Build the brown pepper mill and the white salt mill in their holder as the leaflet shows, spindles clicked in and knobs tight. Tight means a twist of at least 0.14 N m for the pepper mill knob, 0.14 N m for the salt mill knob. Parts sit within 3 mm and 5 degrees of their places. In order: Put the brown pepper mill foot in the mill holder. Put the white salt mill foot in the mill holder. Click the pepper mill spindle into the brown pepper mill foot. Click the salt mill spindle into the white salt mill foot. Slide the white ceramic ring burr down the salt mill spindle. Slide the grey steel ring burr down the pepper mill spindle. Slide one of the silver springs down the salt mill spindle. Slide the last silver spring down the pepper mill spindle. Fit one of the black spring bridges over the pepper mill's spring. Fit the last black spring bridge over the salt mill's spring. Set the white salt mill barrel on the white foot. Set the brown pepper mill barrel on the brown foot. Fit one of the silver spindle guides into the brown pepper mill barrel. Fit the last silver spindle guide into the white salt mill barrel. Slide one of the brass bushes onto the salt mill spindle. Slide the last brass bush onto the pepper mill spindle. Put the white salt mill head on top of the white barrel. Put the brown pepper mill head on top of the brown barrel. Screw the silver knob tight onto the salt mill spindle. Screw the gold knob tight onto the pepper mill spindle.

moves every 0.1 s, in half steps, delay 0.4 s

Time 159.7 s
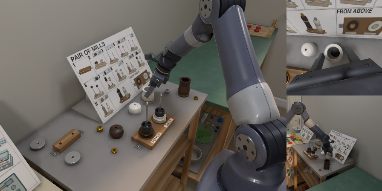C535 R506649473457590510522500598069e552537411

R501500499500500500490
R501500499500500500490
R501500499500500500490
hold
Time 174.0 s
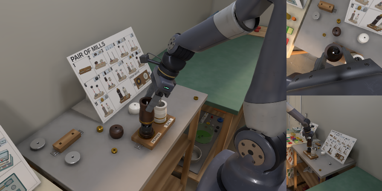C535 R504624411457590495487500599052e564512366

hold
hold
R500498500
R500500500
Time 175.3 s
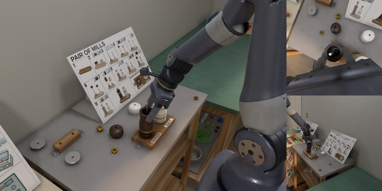C535 R504633411457590495487500599052e559514372

R503500500500500500514
hold
hold
R500500500
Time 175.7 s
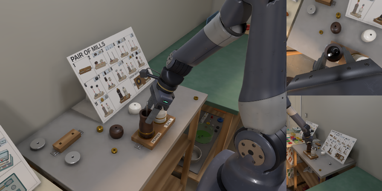C535 R504634411457590495487500599052e559514373

R500498500
R500488500
R500476500
R491454495501498499500
R477442489501494496503
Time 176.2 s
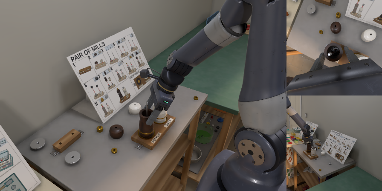C535 R504634411457590495487500599066e559514373

R447464478501488493500
R421500464501480490500
R408524458501478490500
R409532459501478490500
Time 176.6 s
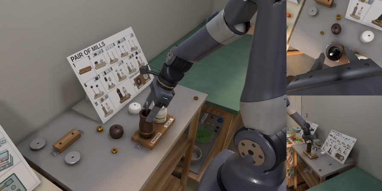C535 R503629411457590495487499599066e561513369

R410536462504478490500
R411536461504478490500
R411536461503478491500
R410538462503478491500
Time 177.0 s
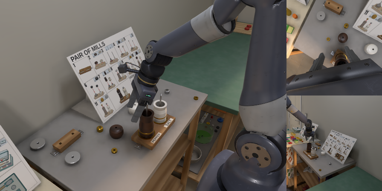C535 R485627403465593491473500596069e550515370

R410538462505480491500
R412536462505480491500
R414540463505480491500
R421544467504480493500
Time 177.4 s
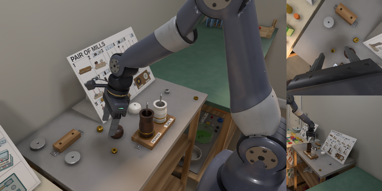C535 R465635395475596488457500590069e532523372

R444544475504486496500
R468538487503492500500
R489522495501496501500
hold
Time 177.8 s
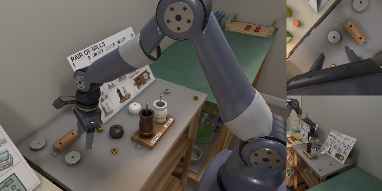C535 R446644387484598489444500583069e515535371

hold
R503498500
hold
hold
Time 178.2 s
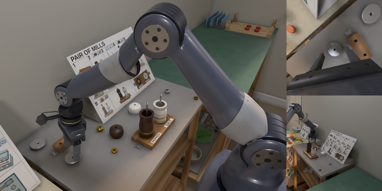C535 R439651384487599490439500579069e510540370

R503498503
R504498504
hold
hold
hold
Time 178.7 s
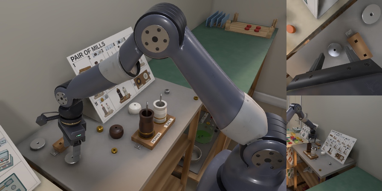C535 R440651384486599490439500579069e510540370

R499508499
R497518497
R500526497499502499500
R501524499
R503518500
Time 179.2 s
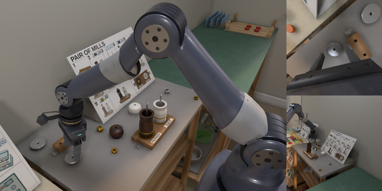C535 R439652384486599490439500579069e510540370

R503512500
hold
hold
R501498501500500500460
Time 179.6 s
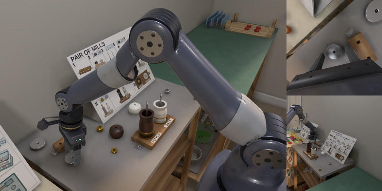C535 R439657384487599489440501580069e507543371

R501498501500500500460
R503498500499500501460
R503498500499500501460
R503498500500500500490
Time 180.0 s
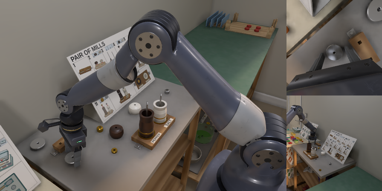C535 R439658384487599489440501580066e507544371

R503498500500500500490
R503498500500500500490
hold
hold
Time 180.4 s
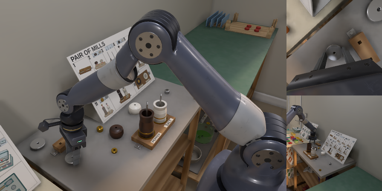C535 R439658384487598489440501580051e507544371

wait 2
R504478501
R510456504501502501500
R530436512501508501500
R552428521500514500500
R567430527499518499500
R576436530499520499500
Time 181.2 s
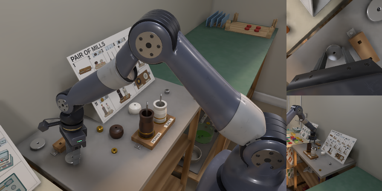C535 R439657384487598489440501580051e508543371

R577440531500522500500
R579442533501522499500
R580444531501522499500
R582442533500522500500
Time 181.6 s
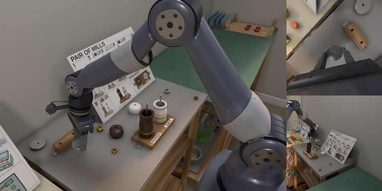C535 R449643388485598490447500585051e519532370

R582442533499522499500
R582442533500522497500
R579444533501522499500
R575446531500520500500
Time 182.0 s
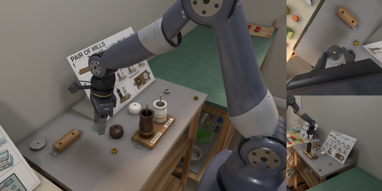C535 R468629395483598494464500593051e540519369

R563456526500516500500
R546468518501512499500
R524484509500508497500
hold
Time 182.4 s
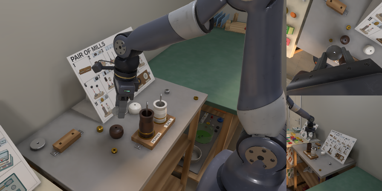C535 R483618401483598496478500597051e552514365

R500500503500500500500
hold
R500498500
hold
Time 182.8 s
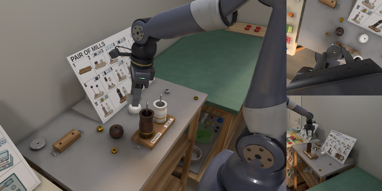C535 R493611405483598497487500599051e561512362

hold
hold
hold
hold
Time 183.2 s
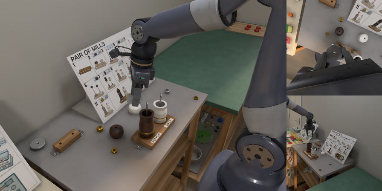C535 R493611406483599497487500599051e561512362

R511500505
R526500513
R540502521
R546506524
R537510519
R524514512
R511514505
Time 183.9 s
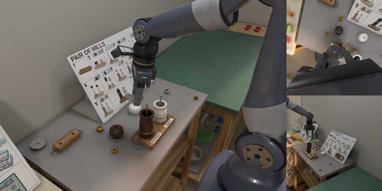C535 R496611407483598498487500599051e563511361

R503514503
R501512501
R501508499
R501504499
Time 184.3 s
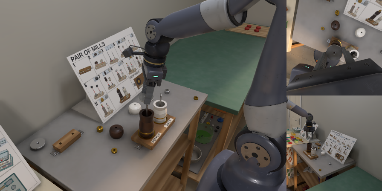C535 R503614411483598497487500599051e564511362

hold
hold
hold
R501512501
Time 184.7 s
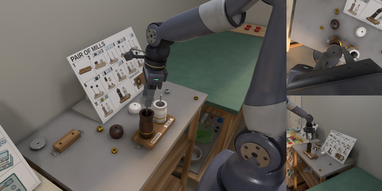C535 R503616411483599498487500599051e563511363

R501528501
R500542500
R500548500
R501540499
R501528499
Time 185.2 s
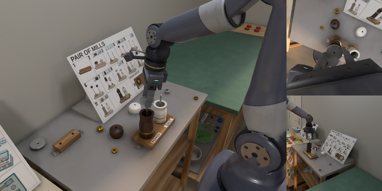C535 R503618411483599497487500599051e561512364

R500516500
R500510500
R501506501
hold
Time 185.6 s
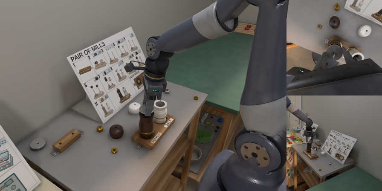C535 R503627411483599498487500599051e557513368

hold
R501502499500500500514
hold
hold
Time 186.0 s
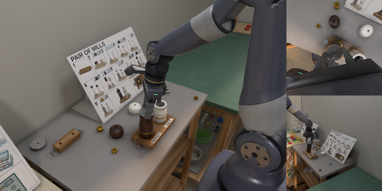C535 R503629411483598498487500599051e557514369

hold
R500492500
R501482501
R487472499500498500500
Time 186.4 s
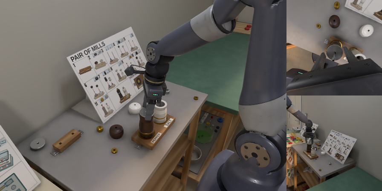C535 R503629411483599497487500599065e556514369

R463464496499496501500
R433472492500494503503
R409496489500490503500
R398516489499490504500
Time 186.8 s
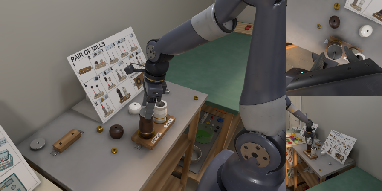C535 R502626411483599497487500599065e558513368

R393526488497490506500
R396526488499490507500
R396526488500488506500
R396528488500488506500
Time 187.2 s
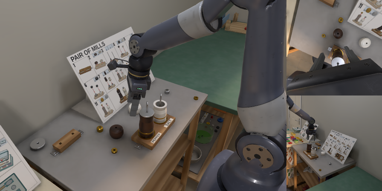C535 R487624409482598496481500598068e553514369

R396528488499490504500
R398526487497490506500
R398526487499490507500
R398526489499490507500
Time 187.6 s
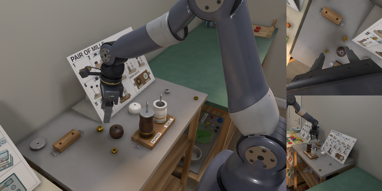C535 R464629407479598494473500596068e537522374

R398526489497490506500
R396526488499490504500
R398526487500490506500
R402528488499490507500
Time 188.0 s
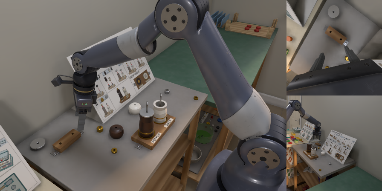C535 R438636403476597491465500594068e517536377

R405532491497490506500
R420538491499492504500
R447540495499494504500
R473530497
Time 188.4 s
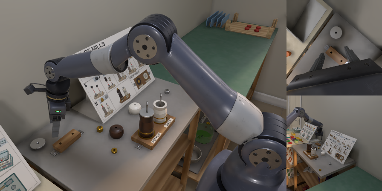C535 R418642401475596488459500591068e506548378

hold
hold
hold
hold
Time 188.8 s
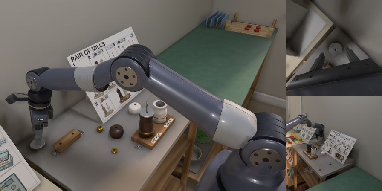C535 R403651399473595485454501589068e494569379

hold
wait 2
R504498501
hold
hold
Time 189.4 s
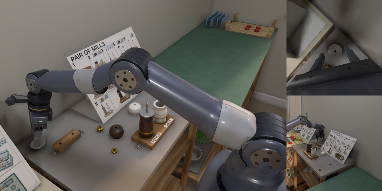C535 R403651399472595485454500589068e494569379

hold
R500508500
R500520500
R500526500
R501524501
R501518501
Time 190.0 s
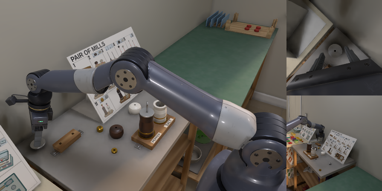C535 R403651399472595485454500589068e494570379

R503512500
hold
R503500500
R501498501500500500460
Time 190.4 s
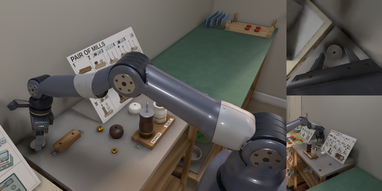C535 R402657399473595485454500589068e493573380

R501498501500500500460
R503498500500500500460
R503498500500500500460
R503498500500500500490
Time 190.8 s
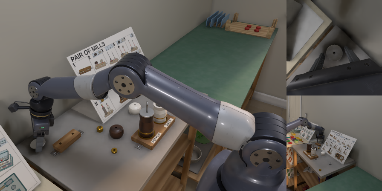C535 R402658399473595485454500589066e493573380

R503498500500500500490
R503498500501500501490
hold
R503498500500500500500
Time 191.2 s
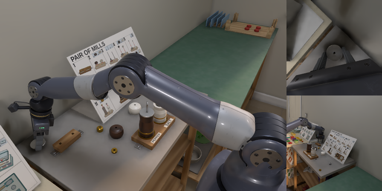C535 R402658399473595485454500589052e493573380

hold
hold
hold
hold
R507476501
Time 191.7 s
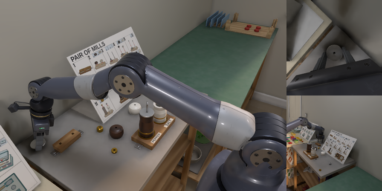C535 R403658399473595486454500589052e493573380

R517454505500502500500
R544440514500506500500
R573440522500510500500
R591448525500512500500
R599458529500514500500
R600466531499514499500
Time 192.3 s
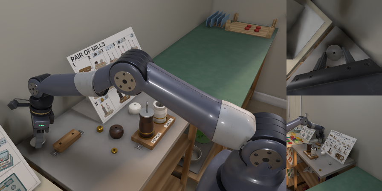C535 R405652400472595486455500589052e497564380

R603466530500516497500
R601466529501514499500
R601466529500514500500
R600468531499514499500
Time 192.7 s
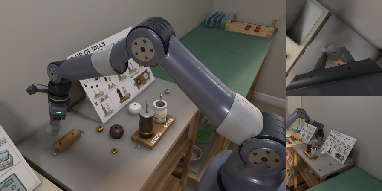C535 R424642406470595489464500593052e511544381

R600468531499514499500
R599466529500514500500
R601466529501516499500
R600468528501514499500
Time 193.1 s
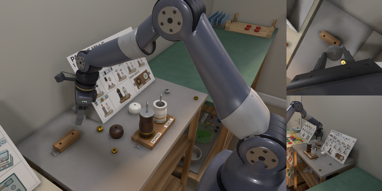C535 R443636412470595492473500596052e522533381

R599468529499514499500
R600466531499514499500
R600466531500514500500
R601468529501514499500
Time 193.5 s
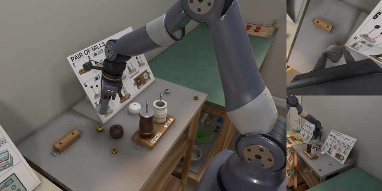C535 R468628419469595496486500599052e541521378

R594470528500514497500
R577474523499512499500
R559480519500508500500
R530490512501504499500
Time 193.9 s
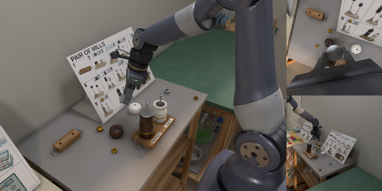C535 R490621425468595499496500600052e555515374

R510496504
hold
hold
hold
